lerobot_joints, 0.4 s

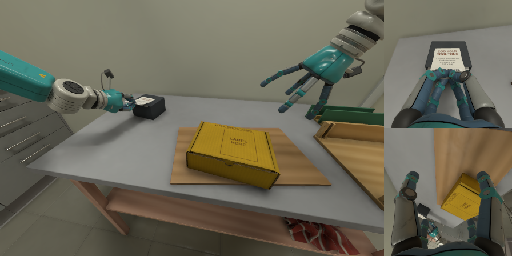R joints 108 39 -129 81 -28 31 41, 554 -124 182, 13 40 -91, -94 33 1, 126, tips 0 -73 123, 73 0 123, 0 73 123, -73 0 123. L joints 55 73 -97 98 -31 -35 -95, 561 412 96, 89 -8 -45, 25 -74 63, 0, tips 0 6 123, 7 0 123, 0 -7 123, -6 0 124. Torso joints 511. Base. Head 17 35. Camera 161 26 321, 78 24 -58, 30 -96 0
{"right_j1.pos": 107.5, "right_j2.pos": 38.6, "right_j3.pos": -128.6, "right_j4.pos": 81.3, "right_j5.pos": -27.6, "right_j6.pos": 30.8, "right_j7.pos": 40.9, "right_grip.pos": 100, "right_thumb_x.pos": 0.0, "right_thumb_y.pos": -73.0, "right_thumb_z.pos": 123.0, "right_index_x.pos": 72.5, "right_index_y.pos": 0.0, "right_index_z.pos": 123.1, "right_middle_x.pos": 0.0, "right_middle_y.pos": 72.8, "right_middle_z.pos": 123.2, "right_ring_x.pos": -72.8, "right_ring_y.pos": 0.0, "right_ring_z.pos": 123.1, "left_j1.pos": 55.4, "left_j2.pos": 73.2, "left_j3.pos": -96.7, "left_j4.pos": 98.2, "left_j5.pos": -30.7, "left_j6.pos": -34.5, "left_j7.pos": -95.5, "left_grip.pos": 0, "left_thumb_x.pos": 0.0, "left_thumb_y.pos": 6.2, "left_thumb_z.pos": 123.4, "left_index_x.pos": 6.7, "left_index_y.pos": 0.0, "left_index_z.pos": 122.6, "left_middle_x.pos": 0.0, "left_middle_y.pos": -6.9, "left_middle_z.pos": 123.1, "left_ring_x.pos": -6.3, "left_ring_y.pos": 0.0, "left_ring_z.pos": 123.6, "t1.pos": 510.8, "forward.pos": 0.0, "left.pos": 0.0, "turn_left.pos": 0.0, "pan.pos": 17.2, "tilt.pos": 35.5}

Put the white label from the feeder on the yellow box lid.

{"right_j1.pos": 107.6, "right_j2.pos": 38.7, "right_j3.pos": -128.6, "right_j4.pos": 81.5, "right_j5.pos": -27.7, "right_j6.pos": 30.7, "right_j7.pos": 40.9, "right_grip.pos": 100, "right_thumb_x.pos": 0.0, "right_thumb_y.pos": -73.9, "right_thumb_z.pos": 122.7, "right_index_x.pos": 72.6, "right_index_y.pos": 0.0, "right_index_z.pos": 123.0, "right_middle_x.pos": 0.0, "right_middle_y.pos": 72.7, "right_middle_z.pos": 123.3, "right_ring_x.pos": -73.1, "right_ring_y.pos": 0.0, "right_ring_z.pos": 123.3, "left_j1.pos": 58.2, "left_j2.pos": 85.6, "left_j3.pos": -98.1, "left_j4.pos": 115.1, "left_j5.pos": -26.7, "left_j6.pos": -37.9, "left_j7.pos": -100.5, "left_grip.pos": 0, "left_thumb_x.pos": 0.0, "left_thumb_y.pos": -5.8, "left_thumb_z.pos": 116.4, "left_index_x.pos": -9.2, "left_index_y.pos": 0.0, "left_index_z.pos": 112.3, "left_middle_x.pos": 0.0, "left_middle_y.pos": 9.5, "left_middle_z.pos": 113.0, "left_ring_x.pos": 12.2, "left_ring_y.pos": 0.0, "left_ring_z.pos": 111.9, "t1.pos": 510.8, "forward.pos": 0.1, "left.pos": 0.0, "turn_left.pos": 0.0, "pan.pos": 17.2, "tilt.pos": 35.5}
